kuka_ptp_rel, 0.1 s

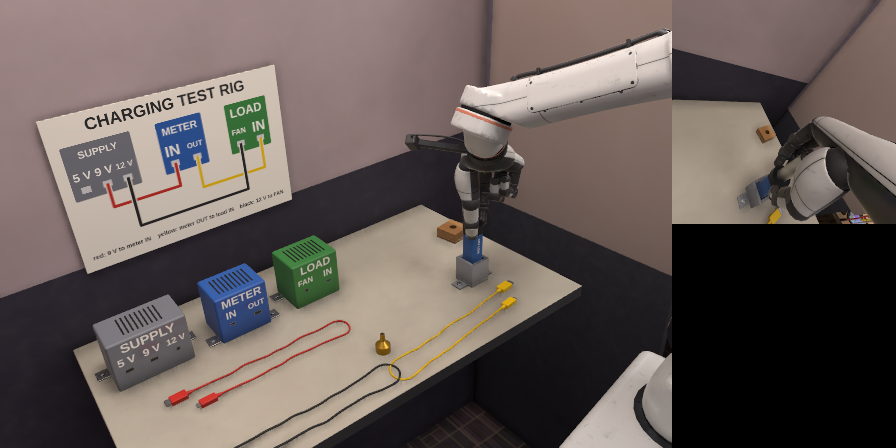R joints -8 -13 125 -59 69 68, 498 -54 128, 1 1 -100, 49 -87 0, 29, tips 21 41 177, 34 91 178, 9 91 178, -15 61 79, -31 59 72. Torso joints 364. Camera -73 775 689, 66 -57 -48, -68 -73 -8

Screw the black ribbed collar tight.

PTP_REL {A1 -0.34, A2 2.94, A3 -2.95, A4 -0.88, A5 6.30, A6 3.89}
GRIP(13.9)
